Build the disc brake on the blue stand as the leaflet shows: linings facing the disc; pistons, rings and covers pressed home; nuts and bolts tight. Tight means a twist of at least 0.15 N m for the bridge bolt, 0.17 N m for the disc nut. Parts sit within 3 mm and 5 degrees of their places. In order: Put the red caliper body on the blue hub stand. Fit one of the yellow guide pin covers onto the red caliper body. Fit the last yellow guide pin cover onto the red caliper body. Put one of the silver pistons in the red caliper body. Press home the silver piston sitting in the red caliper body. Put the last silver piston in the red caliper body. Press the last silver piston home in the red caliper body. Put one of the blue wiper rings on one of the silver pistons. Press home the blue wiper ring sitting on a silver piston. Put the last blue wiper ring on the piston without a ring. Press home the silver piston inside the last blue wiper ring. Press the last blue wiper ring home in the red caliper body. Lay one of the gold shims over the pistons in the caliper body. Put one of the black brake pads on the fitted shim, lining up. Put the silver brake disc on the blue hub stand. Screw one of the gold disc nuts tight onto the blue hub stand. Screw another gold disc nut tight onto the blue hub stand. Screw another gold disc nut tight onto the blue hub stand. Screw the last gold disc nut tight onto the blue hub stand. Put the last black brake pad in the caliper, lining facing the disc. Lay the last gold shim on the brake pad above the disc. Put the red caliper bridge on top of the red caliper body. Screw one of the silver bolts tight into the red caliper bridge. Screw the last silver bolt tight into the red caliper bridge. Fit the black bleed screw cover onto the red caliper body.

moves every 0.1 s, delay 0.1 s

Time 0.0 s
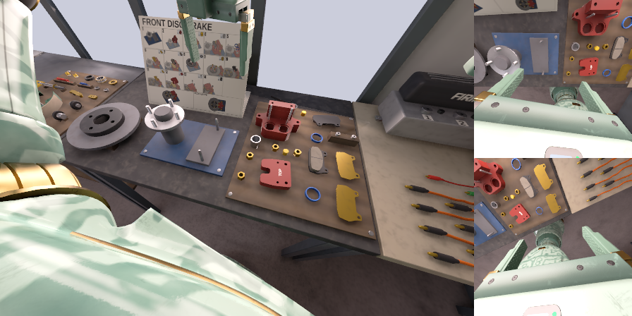C555 R571522282500600500587500451110e609492224 L492543338501600501587500451110e422508326 E529555

hold
R499497499 L499497499
R499492498e497491497 L499492499e499488495
R499485498e495483494 L499485498e498478492
R499479497501500500500e494477493 L499478497e499472491
R499475498e493474494 L499475498501500500500e500471491
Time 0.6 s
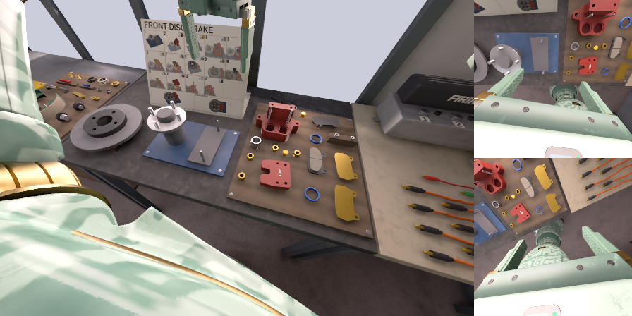C555 R572521283500600501587500451110e608492224 L492542339501600501587500451110e423507325 E529555

R499473499e491472494 L500473500e500469490
R500475500e492474495 L500476500e500472492
R500477500e493476496 L500476499e500474493
R500478500e494477496 L500477499e500475493
R500480499e495478497 L500480499e500477494
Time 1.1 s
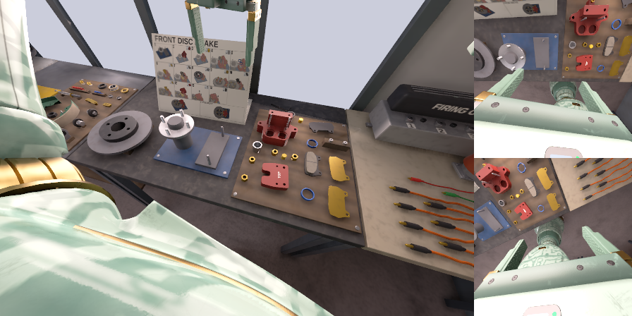C555 R574520287500600501587500451110e607489226 L494541343501600501587500451110e426503325 E529555

R500480500e495478497 L500481500e500478495
R500478500e494477497 L500478500e501476495
R499478500e494477497 L500477500e501476494
R499479499e495478498 L500479500e501478495
R500480500e495479498 L500481500e501478496
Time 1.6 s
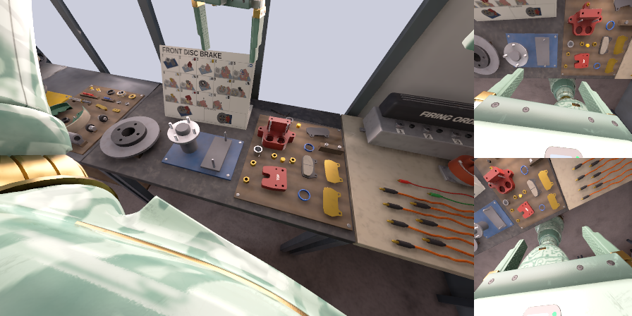C555 R577520291500600501587500451110e606489228 L497541347501600501587500451110e429502326 E529555

R501481501e496479498 L500481500e501478496
R501480500e495478498 L500480500e501478496
R500481500e496479498 L500481500e501478496
R500486500500500500500e498481499 L500486500499500500500e501481497
R500493501e499488500 L500493501e501488499
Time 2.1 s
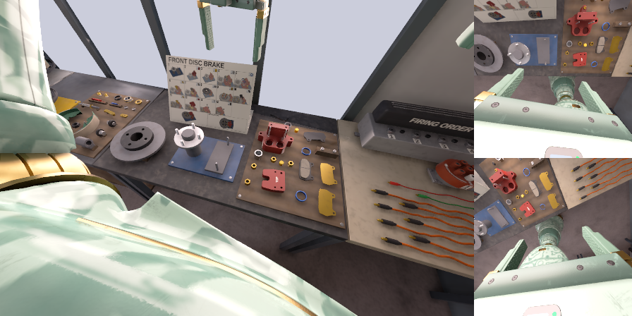C555 R579521295500600501587500451110e606489230 L499542351501600501587500451110e431502327 E529555

L501498501
hold
hold
hold
hold
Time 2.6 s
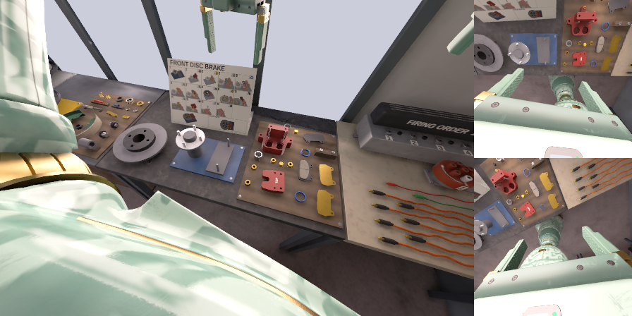C555 R579523296500600501587500451110e606488231 L499544352500600500587500451110e432501327 E529555

B501502502
B504506508
B508513516
B512521524
B516528532
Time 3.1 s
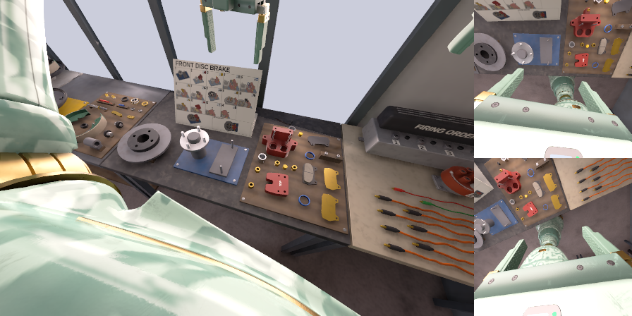C555 R579523296500600501587501451110e606488229 L499544352500600501587500451110e433501328 E529555

B519533538
B522537543
B523540547
B524542549
B524543549
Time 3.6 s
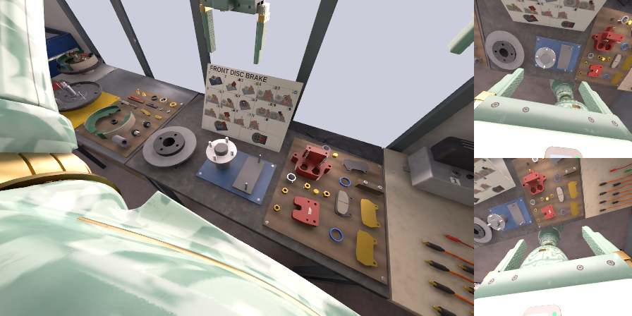C555 R579523296500600501587500451110e607488226 L499544352500600500587500451110e435501326 E529555

B523542548
B522539546
R500499498500500500500 B520535541
B518531536
B515525529
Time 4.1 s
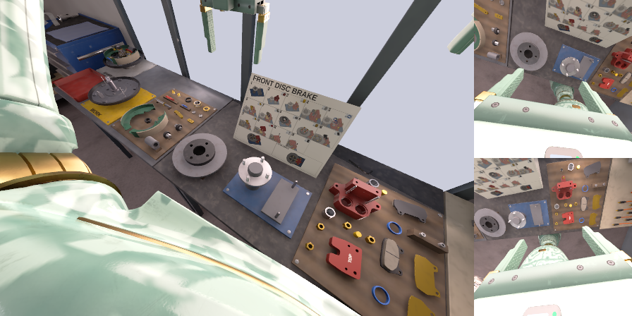C555 R579523296500600500587500451110e607488227 L499544352501600500587500451110e434501326 E529555

L500499498 B511518521
B506511513
hold
hold
hold
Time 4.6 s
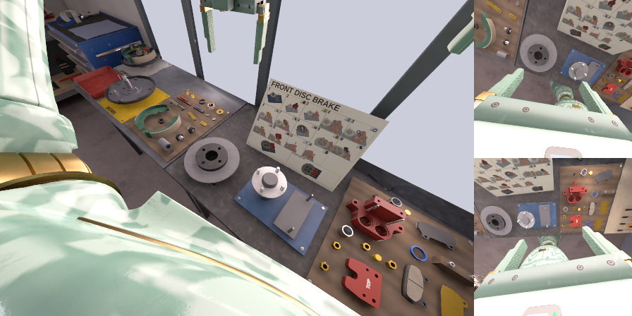C555 R579523296500600500587500451110e606488230 L499544352501600500587500451110e432501327 E529555

hold
hold
hold
hold
hold
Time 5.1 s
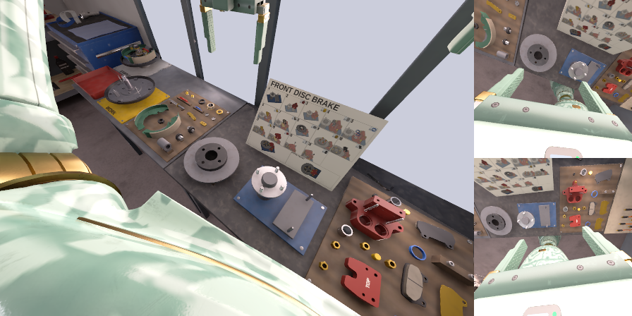C555 R579523296500600501587500451110e606488231 L499544352500600500587500451110e432501327 E529555

hold
hold
E496500
E477499
E446499
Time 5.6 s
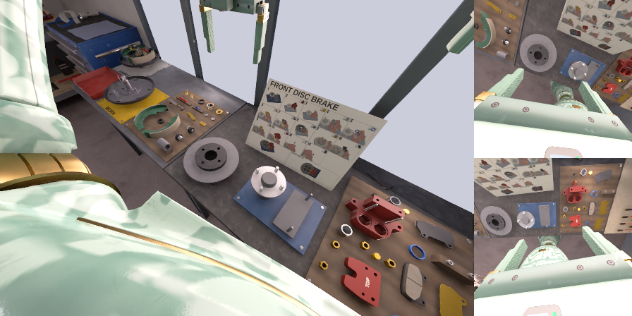C555 R579523297500600501587500451110e606488232 L498544352500600500588500452110e431501327 E529555

E412498
E388497
E380497
E391497
E419498
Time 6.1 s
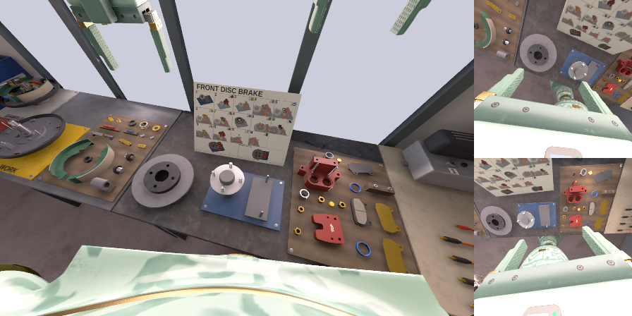C555 R539523325500600501600500498110e593489281 L442544336500600501600500498110e394501283 E501554

hold
hold
hold
hold
hold
hold
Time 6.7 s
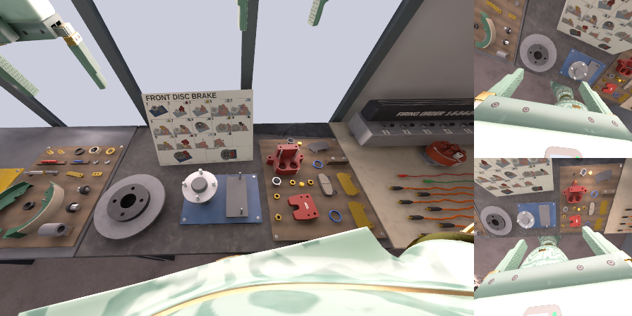C554 R518523331500600501598500520110e580489300 L421544321500600501598500520110e386501258 E488554

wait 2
R499500499500500501500
R496502499499500502500
R493503498498499504500e500502502
R489505498498499506500e501502502
R486505497497500508500e502504503
R482506496496500510500e502506504
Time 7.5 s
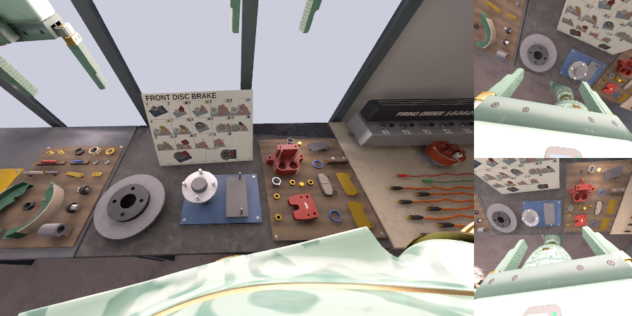C554 R514525331493600498598507521110e581490300 L421544321500600501598500520110e386502258 E488554

R478506495495500513500e503507505
R475505493493501515500e504508505
R471503491492503517500e504509506
R467501490490505519500e504511507
R464497489487507521500e505512507
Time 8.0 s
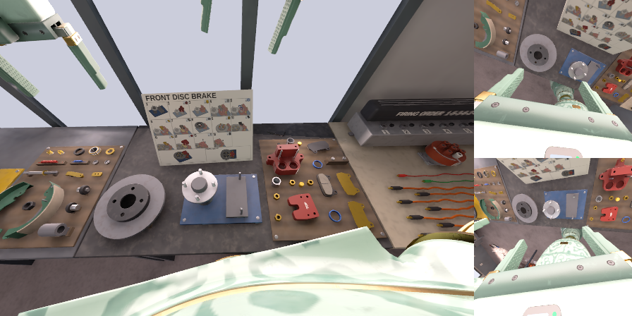C554 R502528328471595489594531517110e582493303 L421544321500600501598500520110e386501258 E488554

R462492489485509523500e506513507
R461485490482511525500e506514507
R462479493478514526500e507515507
R464473497475517526500e507516507
R466468504471520526500e508517507
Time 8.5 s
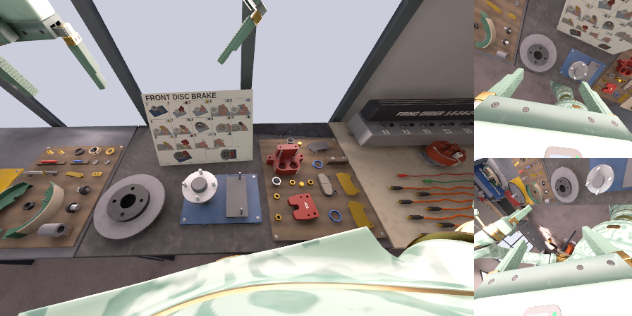C554 R480521323429564472570570482110e584500307 L421544321500600501598500520110e386501258 E488554

R471465513467522526500e508518507
R477464522464524525500e508519507
R485467533461526523500e508518506
R492473544457528521500e508520506
R500483553454529519500e508519505
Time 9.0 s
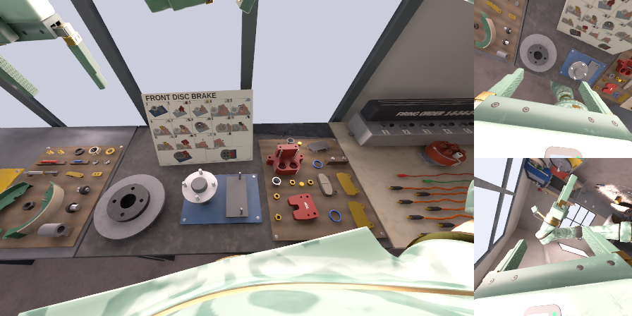C554 R468505332403516483523562425110e587508310 L421544321500600501598500520110e386501258 E488554

R508496559452529517500e508521505
R516511563451530515500e508520504
R523526562451530513500e508519503
R528542557451530510500e507519503
R532555549451530507500e507518502
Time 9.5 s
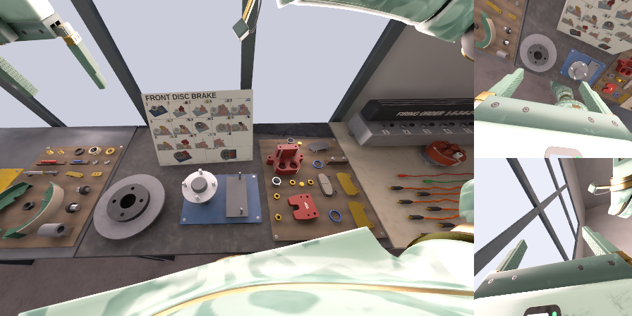C554 R475508366409495541462472412110e591517312 L421544321500600501598500520110e386501258 E488554

R535567538451529504500e508518501
R538576526452528502500e507517500
R541583514453528500500e506519501
R545593506453530498500e504523502
R547598498454531496500e503525502
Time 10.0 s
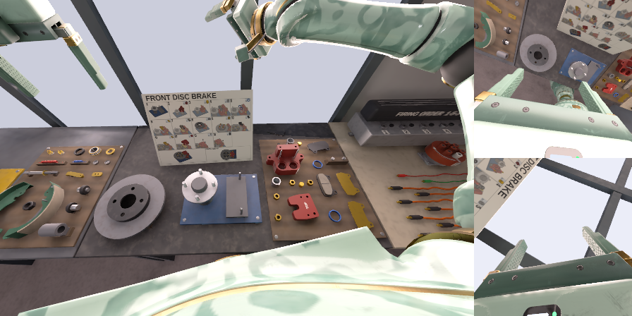C554 R495547381439541568438422491110e594528313 L421544321500600501598500520110e386502259 E488554

R548597487455530495500e501525502
R547590476458528493500e501524501
R545579468462526491500e501523500
R542568462466524490500e501523499
R540554462470521490500e502519498
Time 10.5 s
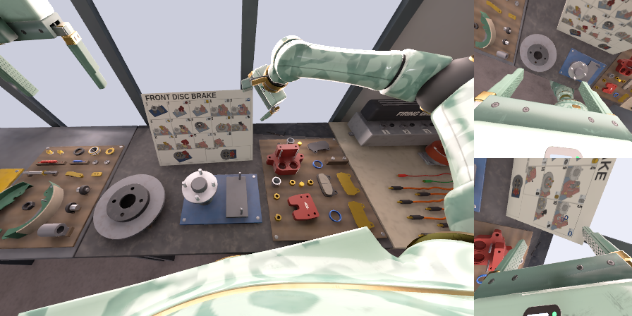C554 R519593371476588540449453572110e596540313 L421544321500600501598500520110e386501258 E488554

R541538467474520490500e507514495
R543521474480520492500e511509493
R544506483485519494500e515505491
R543497490489518496500e516502490
R538494493492516497500e517500489
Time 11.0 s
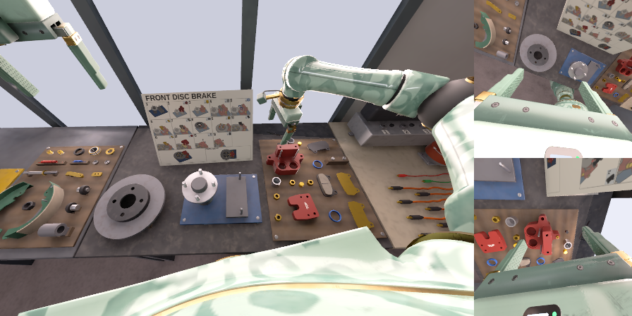C554 R540607357496600508477491597110e601547310 L421544321500600501598500520110e386501258 E488554

R530493495494513497500e513499491
R522495496496509498500e509498494
R513496497497505499500e505500496
R507498498
hold
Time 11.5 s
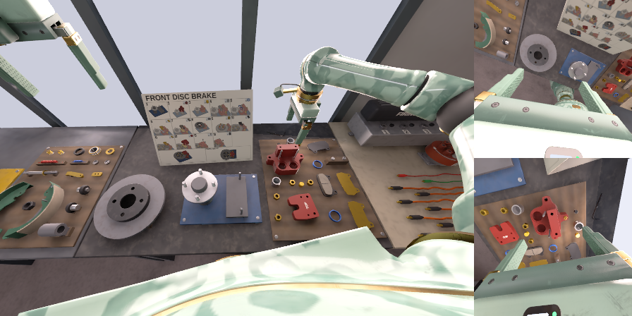C554 R552605355499600500495500600110e607547306 L421544321500600501598500520110e386501258 E488554

R500500500500500499500
hold
R500500500500500500460 L500500499500500500490
R500509499500500500460 L492505495500495500500
R500523499500501500460 L479512489500488500500
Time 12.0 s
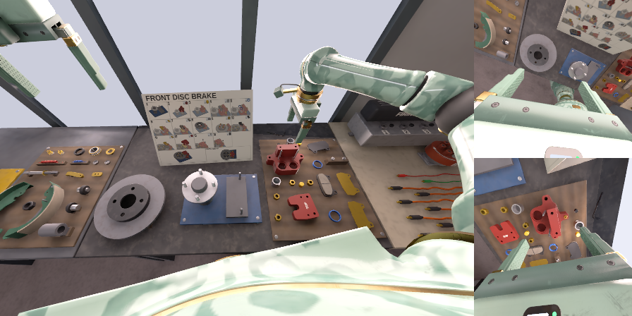C554 R553605355500600500495500600086e607548306 L421545321500600501598500521099e386502258 E488554

R499533499501501500473 L465521484500480500500
R499534499501500500500 L457527480500475500500
R500525499 L455531479500474500500
R500511499 L456534479499474500500
R500502500 L464536482499479500500
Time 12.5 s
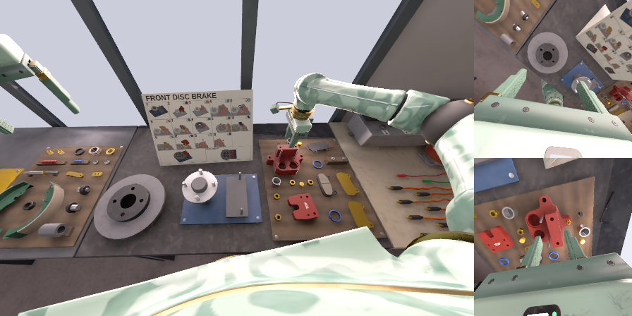C554 R553620355500600500495500600044e606554305 L403556313500600501585499553100e375509246 E488554

L475538487500486500500
L486540493500492501500
L494542497500496501500
L499542499
L500542499
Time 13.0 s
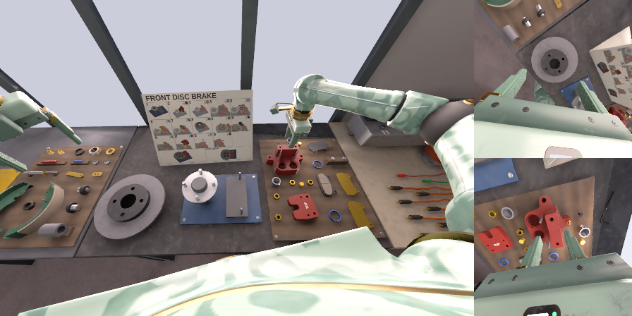C554 R553620355500600500495500600044e606555305 L391580307500600500569500572100e368521239 E488554

L500540499
L500538499
L501527499
L501511499
hold
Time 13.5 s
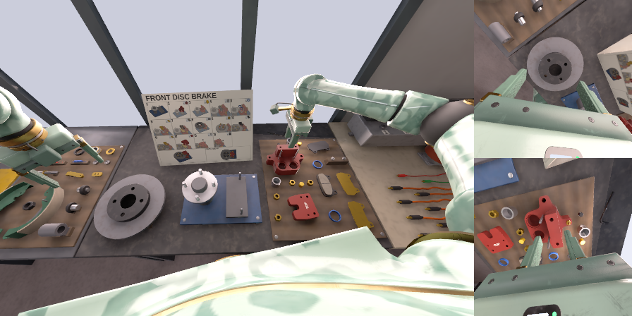C554 R553620355500600500495500600044e606555305 L391598307500600500569500572100e367528240 E488554

hold
hold
hold
L500500500
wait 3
R502505501
R503510502
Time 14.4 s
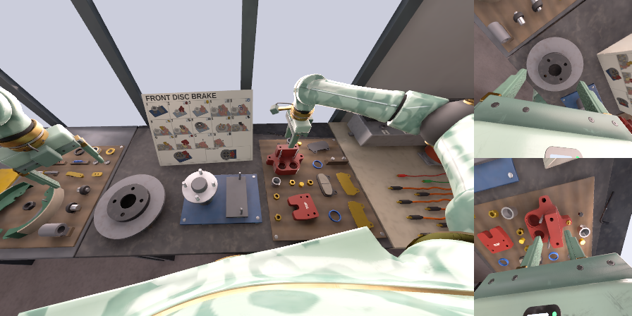C554 R553620355500600500495500600044e606555305 L391598307499600500569500572100e367529240 E488554

R504512502
R503513501500501500500
R502517500
R501521500
R501522500
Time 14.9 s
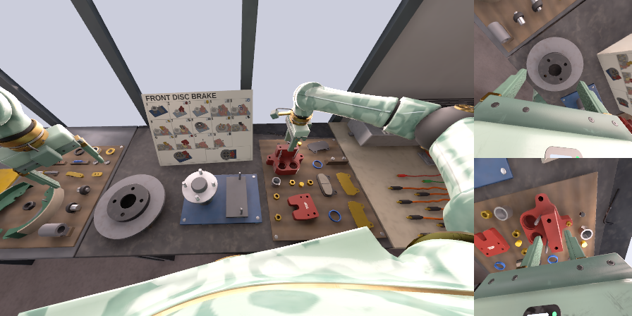C554 R554626355500600500496500600044e605558305 L391598307499600500569500572100e367529240 E488554

R500520500
R500513500500500501500
R500506499
R500501499500500500500
hold
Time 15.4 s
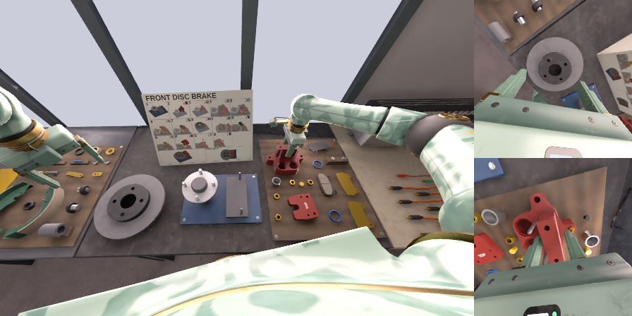C554 R554636356499600500496500600044e604562305 L391598307499600500569500572100e367529240 E488554

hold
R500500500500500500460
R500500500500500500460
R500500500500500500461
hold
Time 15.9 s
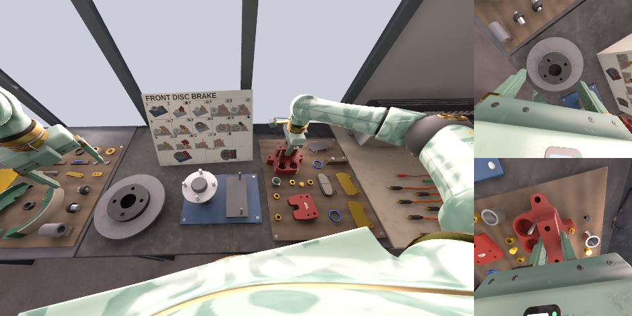C554 R554636356500600500496500600027e603562305 L391598307499600500569500572100e367529240 E488554

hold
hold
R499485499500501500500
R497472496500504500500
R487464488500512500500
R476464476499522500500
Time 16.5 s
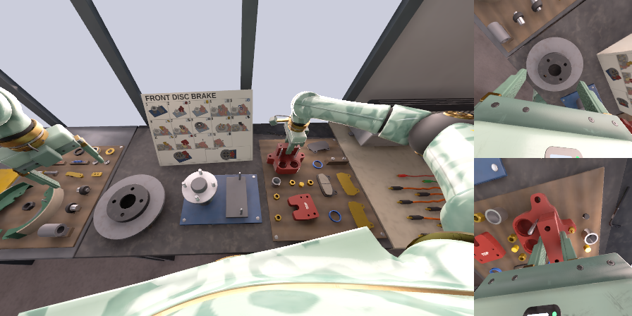C554 R554631355500600500498500600027e604560304 L391598307499600500569500572100e367529240 E488554

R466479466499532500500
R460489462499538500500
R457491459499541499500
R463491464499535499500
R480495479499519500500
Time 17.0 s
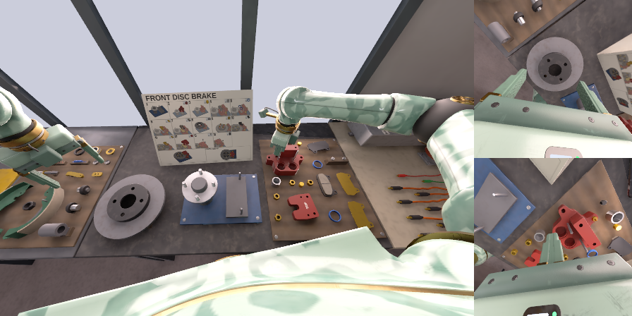C554 R538621341500600500546500589000e602554308 L391598307499600500569500572100e367529240 E488554

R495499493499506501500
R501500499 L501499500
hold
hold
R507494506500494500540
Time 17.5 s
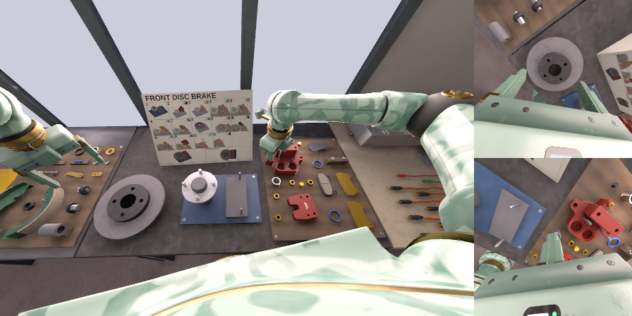C554 R531619334500600500567500574000e599553310 L391598307499600500569500572100e367529240 E488554

R516490514500486500540
R526494524500476500540
R534500531501469500510
R538503535501466500500
R536503534501467500500
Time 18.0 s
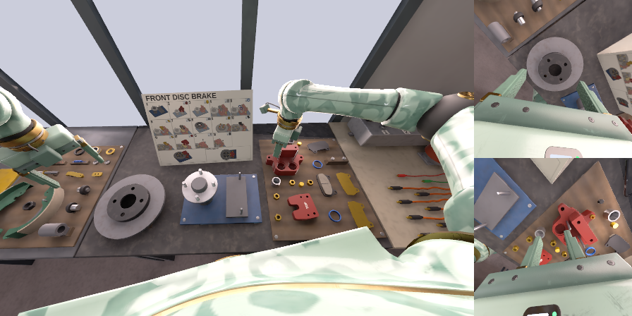C554 R541617343500600500540500591043e604553307 L391598307500600500569500572100e367529240 E488554

R528508526500474500500
R518511516501483500500
R509509507501491500500
hold
R500500500
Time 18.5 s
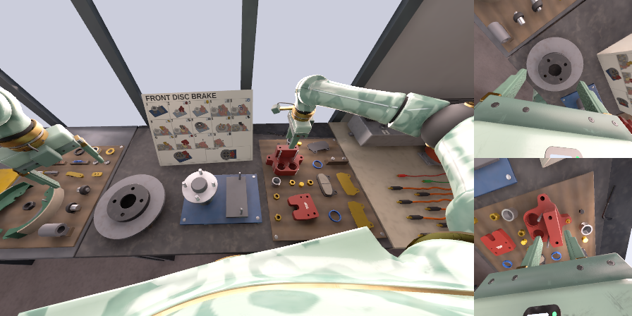C554 R554621354500600500501500600043e607556305 L391598307500600500569500572100e367529240 E488554

hold
hold
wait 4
R500508500
R500517501
R500523501
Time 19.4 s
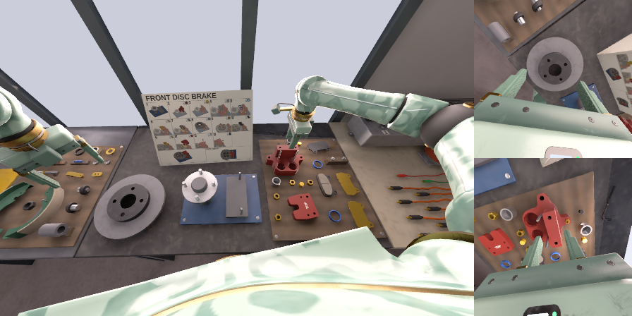C554 R554622355500600500501500600043e606557305 L391598307499600500569500572100e367529240 E488554

R500524500
R500522499
R500519499
R500512500
R500506500
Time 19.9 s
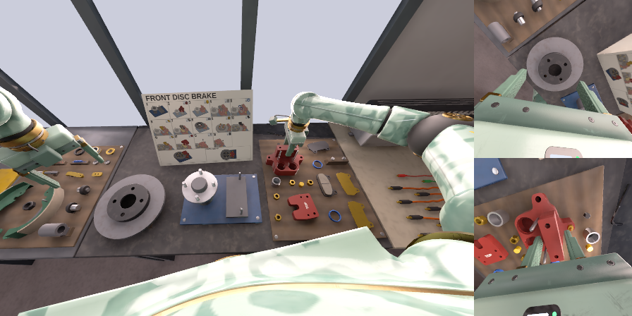C554 R554633355500600500501500600043e604562304 L391598307499600500569500572100e367529240 E488554

hold
hold
R500499500500500500460
R500499500500500500460
R500499500500500500465
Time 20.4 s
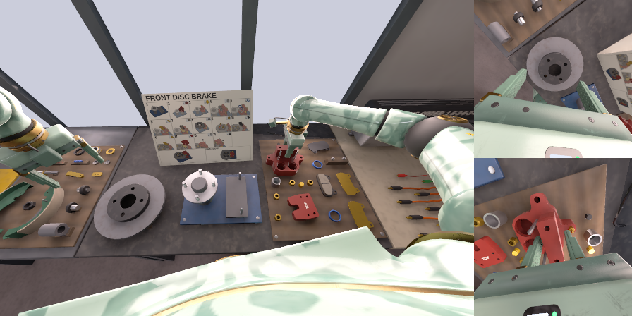C554 R554636355500600500501500600035e604563305 L391598307499600500569500572100e367529240 E488554

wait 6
R500498499
hold
hold
hold
R499484498500501500500
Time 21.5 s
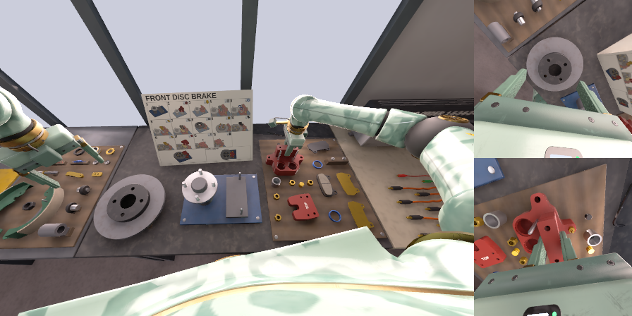C554 R554636355500600500501500600027e604563304 L391598307499600500569500572100e367529240 E488554

R496471496500504500500
R487464489500512500500
R477464478500521500500
R466471468499530500500
R459480462499537500500
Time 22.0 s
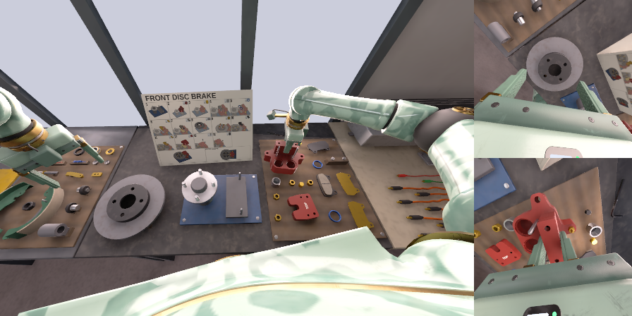C554 R549625350501600501518499598027e605558305 L391598307499600500569500572100e367529240 E488554

R456486458499539500500
R456485458500540500500
R456484458499540500500
R456485458499540501500
R456485458499540501500
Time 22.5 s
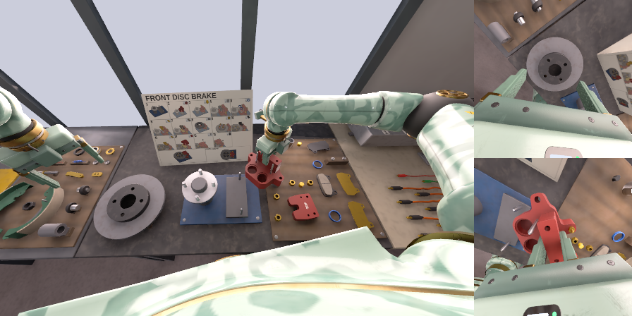C554 R527618330501600501578498563027e596553312 L391598307499600500569500572100e367529240 E488554

R458486459499538500500
R465491466499531500500
R475497475500523500500
R487498486500513501500
hold
